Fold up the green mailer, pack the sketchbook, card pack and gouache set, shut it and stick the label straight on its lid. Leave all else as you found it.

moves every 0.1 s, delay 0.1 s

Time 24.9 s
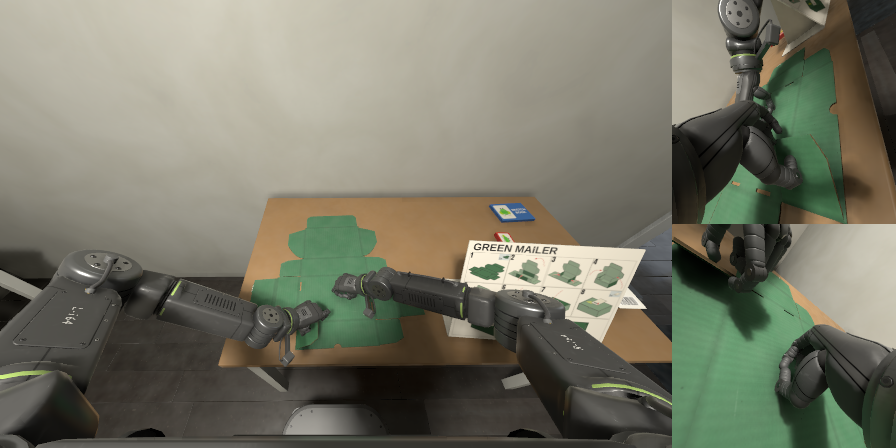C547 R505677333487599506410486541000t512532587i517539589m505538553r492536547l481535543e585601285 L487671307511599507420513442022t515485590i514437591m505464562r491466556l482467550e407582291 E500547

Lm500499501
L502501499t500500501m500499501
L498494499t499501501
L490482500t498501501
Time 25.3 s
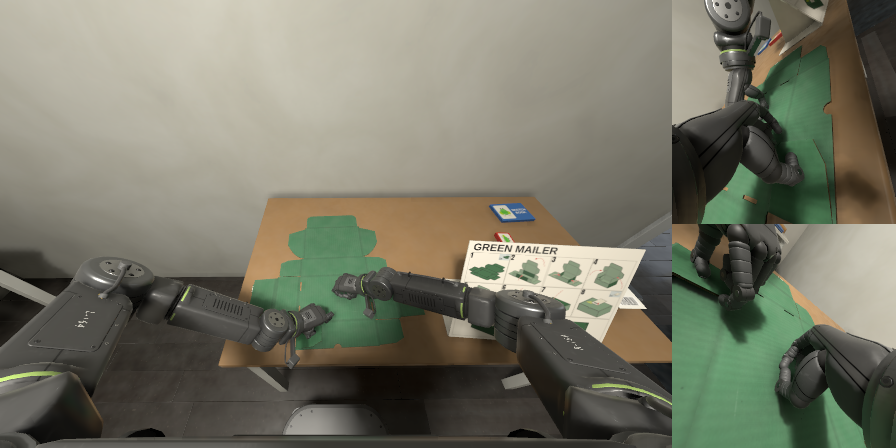C547 R506677333488599506410486541000t512532587i517539589m505538553r492536547l481535543e585601285 L489674307512599507420514442020t516483590i514437591m505464562r491466556l482467550e409585291 E500547

L481473500t498502501
L470472500t498502500
L464478499t498501500
L462487499
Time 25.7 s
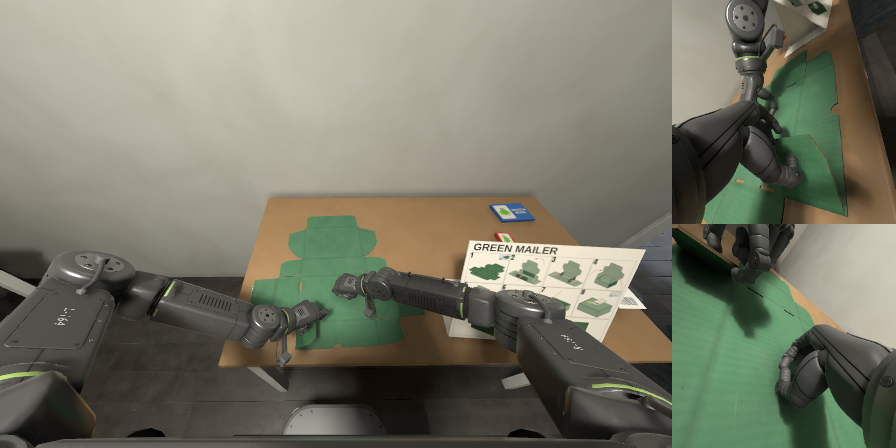C547 R506677333487599506410486541000t512532587i517539589m505538553r492536547l481535543e585601285 L484667307512599508420514442022t514484591i514437591m505463563r491466556l482467550e403578289 E500547

L466488500
L474476501
L482468503
L487471507
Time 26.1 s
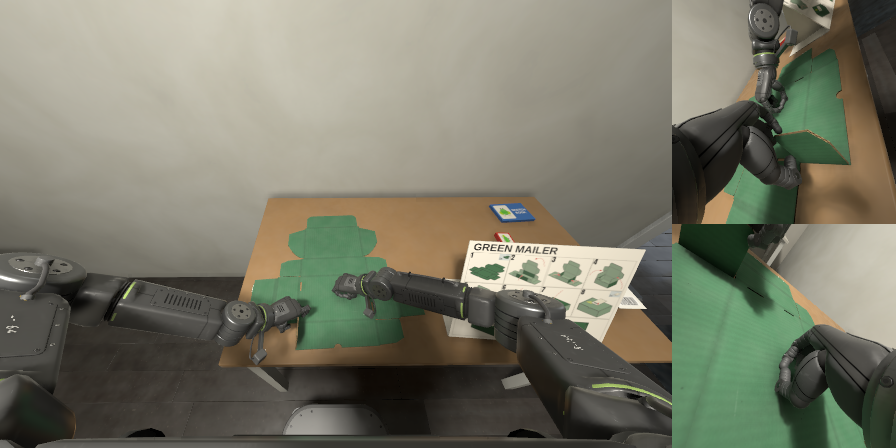C547 R506677333488599506410486541000t512532587i517539589m505538553r492536547l481535543e585600285 L472661307512599508420514442022t513485591i514437591m505463563r491466556l482467550e393571283 E500547

L486482516
L480491530e498479503
L473496544e503481507
L468498553e503486506
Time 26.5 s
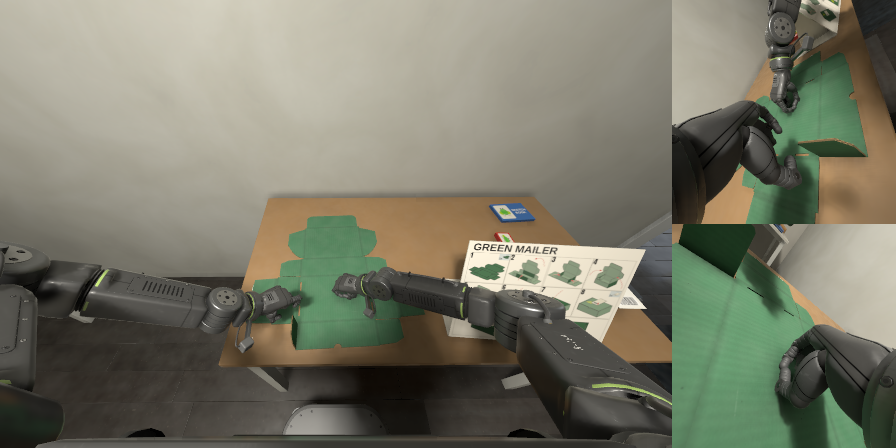C547 R506677333488599506410486541000t512532587i517539589m505538553r492536547l481535543e585600285 L467653312512599508420514442022t513485591i514437591m505463563r491466556l482467550e390562283 E500547

L467501558e504497505
L470505561
L477512562
L487519563501500501500e516542506
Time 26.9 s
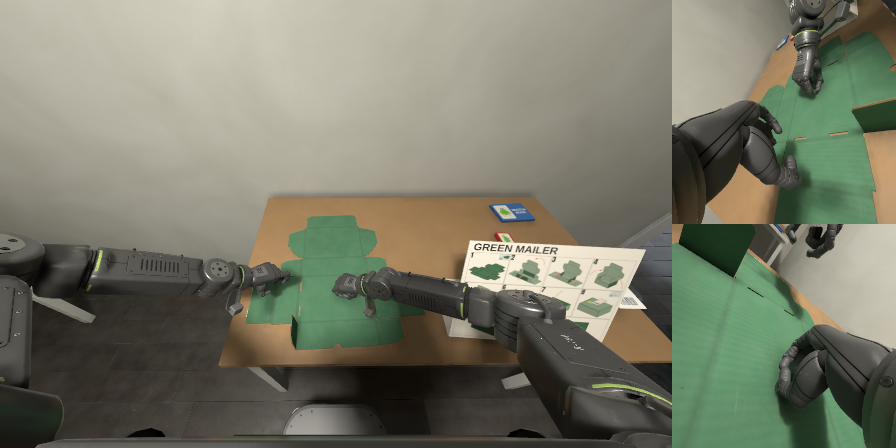C547 R506677333488599506410486541000t512532587i517539589m505538553r492536547l481535543e585601285 L456654331512599507420514442022t513485591i514437591m505463563r491466556l482467550e391560284 E500547

L494525562
L497530559
L499534550
L502541535
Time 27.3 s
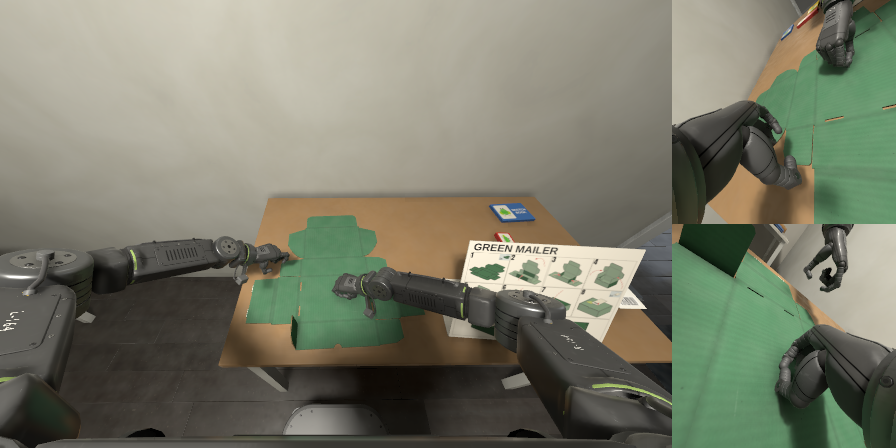C547 R506677333488599506410486541000t512532587i517539589m505538553r492536547l481535543e586600285 L453661352512599507419513443022t513485591i514437591m505463563r491466556l482467550e399575287 E500547

L503540520501499500500
L503528508
hold
hold
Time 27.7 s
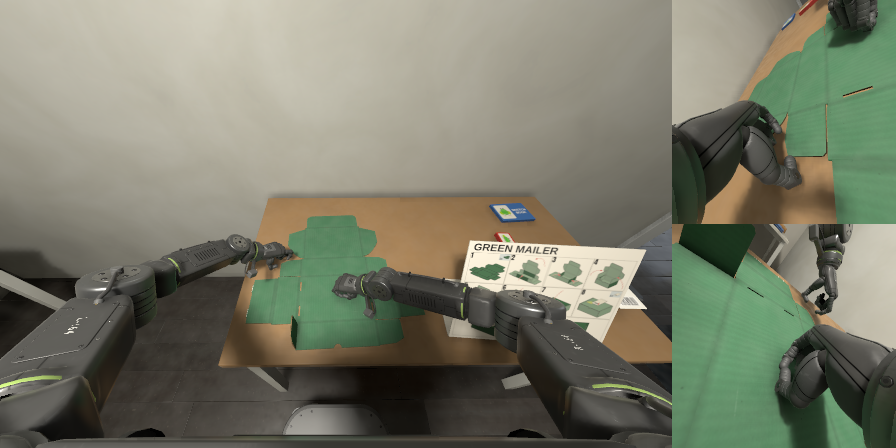C547 R506677333488599506410486541000t512532587i517539589m505538553r492536547l481535543e585600285 L453673362512599506420513442022t513485591i514437591m505463563r491466556l482467550e412590290 E500547

hold
hold
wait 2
L501499498
L502499497
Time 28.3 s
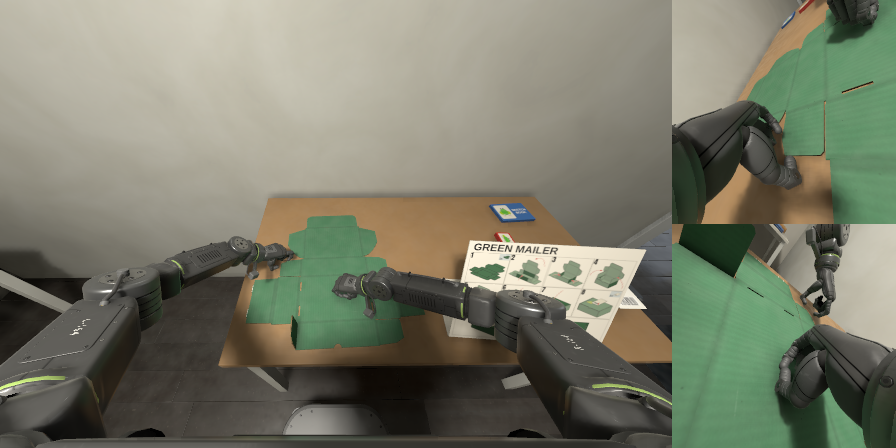C547 R506677333488599506410486541000t512532587i517539589m505538553r492536547l481535543e585600285 L453674362512599508420514442022t513485591i514437591m505463563r491466556l482467550e413591290 E500547

hold
hold
hold
R501507497 L499504497500498500500
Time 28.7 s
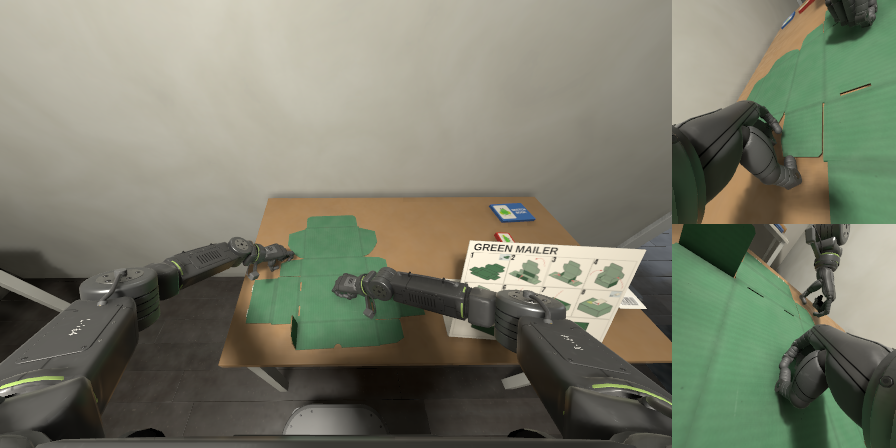C547 R506677333488599506410486541000t512532587i517539589m505538553r492536547l481535543e585600285 L453674361512599508420514442022t513485591i514437591m505463563r491466556l482467550e412590289 E500547

R501509497 L499508496500496500500
L501508496
L505504498
L508502500
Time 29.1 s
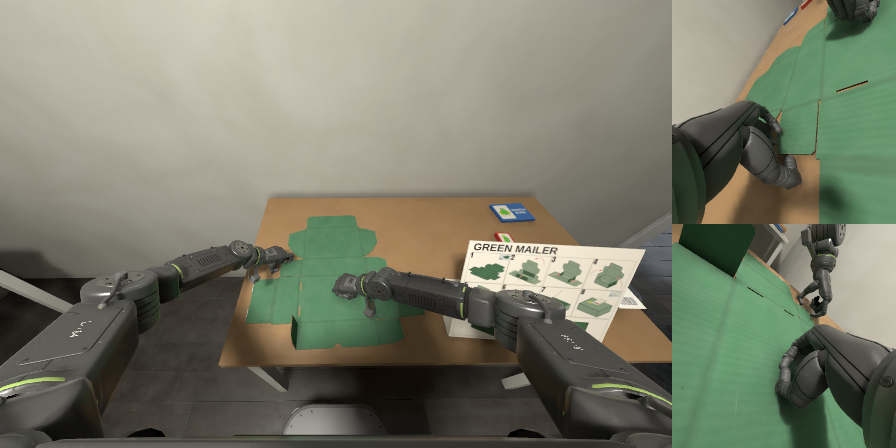C547 R506677333487599506410486541000t512532587i517539589m505538553r492536547l481535543e585601285 L453676361511599508422514439022t513485591i514437591m505463563r491466556l482467550e412591289 E500547

L510500500501500500500
L509495500504500496500t501500500
L508490500507500490500t502499500
L507485500510500485500t504497499e491522475
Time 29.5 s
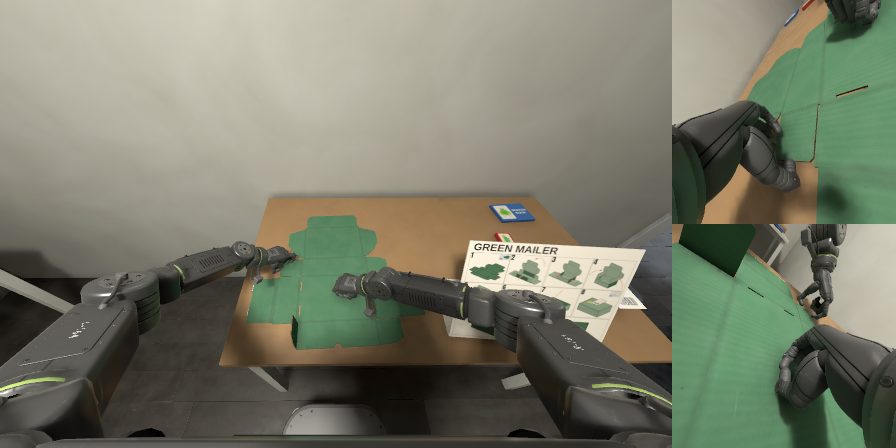C547 R506677333488599506410486541000t512531587i517539589m505538553r492536547l481535543e586600285 L456676361513599510422517440025t511487592i514437591m505463563r491466556l482467550e412592289 E500547

L506480499513500483500e492527469
L506478498514500482500t506495498e495529467
L507476498515499482500t506495498e499528469
L509477499512499485500t506495498e501522476
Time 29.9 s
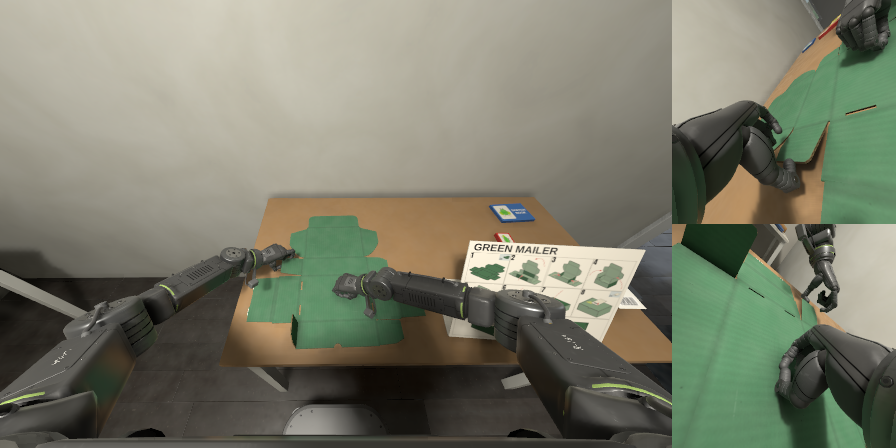C547 R506677333488599506410486541000t512531587i517539589m505538553r492536547l481535543e586600285 L458669361531592524427539444024t511487591i514437591m505463563r491466556l482467550e409599280 E500547

R501509497 L510479500508499490500t506495499
L500490500502500497500t506496499
L486502499497500503500t505498500
L480517500494500507500
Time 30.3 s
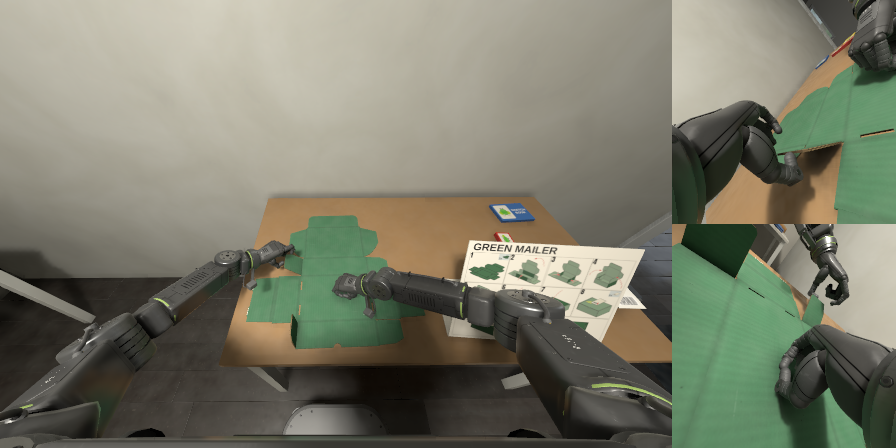C547 R506677333488599506410486541000t512531587i517539589m505538553r492536547l481535543e585600285 L459663361540586531432550447020t516482589i514437591m505463563r491466556l482467550e408604274 E500547

L482528500494500508500t501500501
L491530500495500506500t497502501
L499525500t496503501
L507515500t496502501
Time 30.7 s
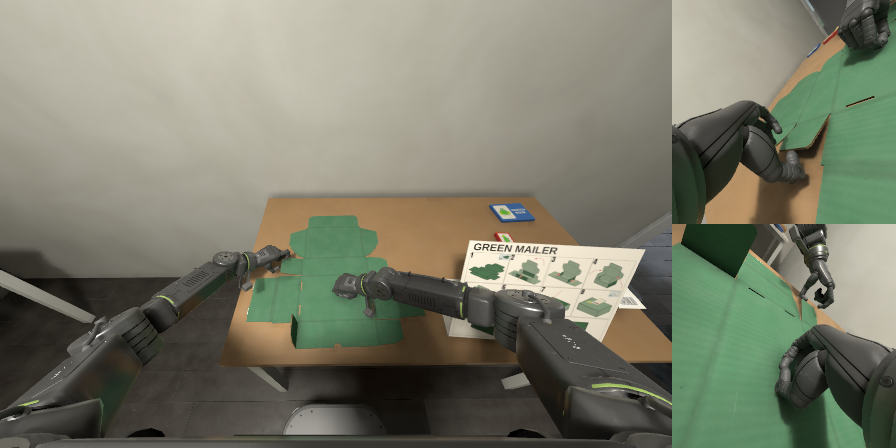C547 R506677333488599506410486541000t512531587i517539589m505538553r492536547l481535543e585600285 L453672361533591525428542444020t517483590i514437591m505463563r491466556l482467550e410604276 E500547

L513507501
L517501501
L518497501
L517489501t500501500
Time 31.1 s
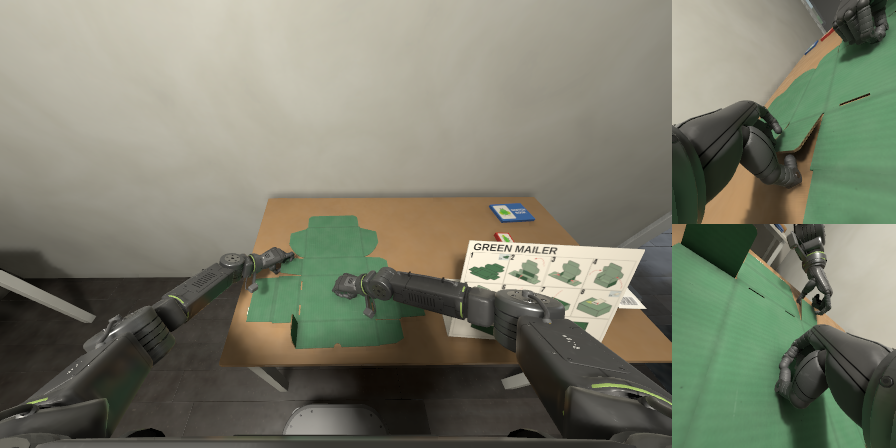C547 R506677333488599506410486541000t512531587i517539589m505538553r492536547l481535543e585601285 L457674361532591524428541444022t514484591i514437591m505463563r491466556l482467550e414605278 E500547

L516480502500500501500e487488503
L518475502497500504500e482477511
L523475501494500507500e484466522
L529479501490500511500t500499499
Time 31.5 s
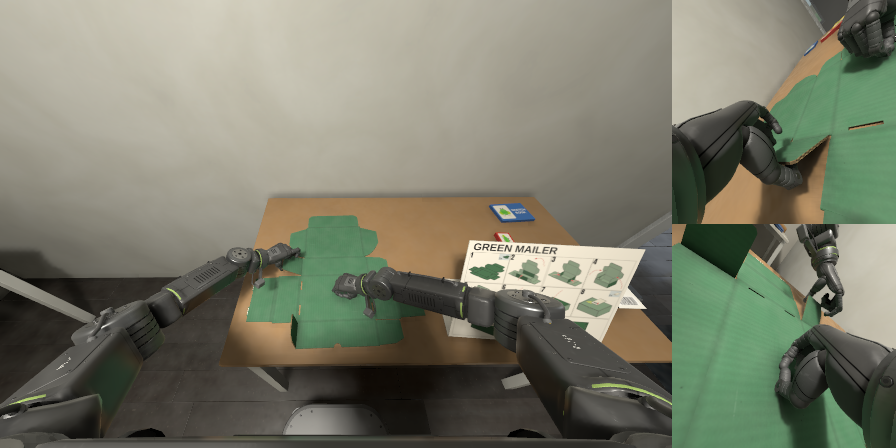C547 R506677333488599506410486541000t512531587i517539589m505538553r492536547l481535543e585600285 L463668362530593523427538443023t513485591i514437591m505463563r491466556l482467550e411602279 E500547

L532485501489500513500
L533492502490500513500
L533498502491500511500
L532504502494500508500
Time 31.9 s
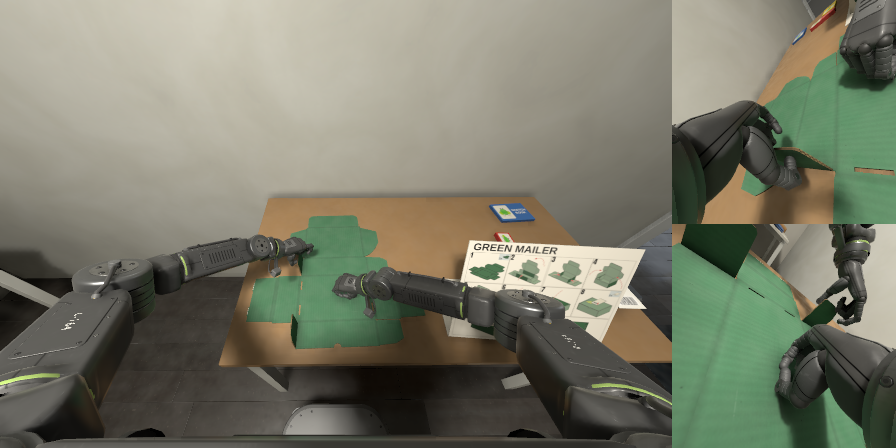C547 R506677333488599506410486541000t512531587i517539589m505538553r492536547l481535543e585600285 L474663361516598512423520440023t512486591i514437591m505463563r491466555l482467550e411586292 E500547

L531509503
L529515503t505496498
L526521502t506494498
L520523501
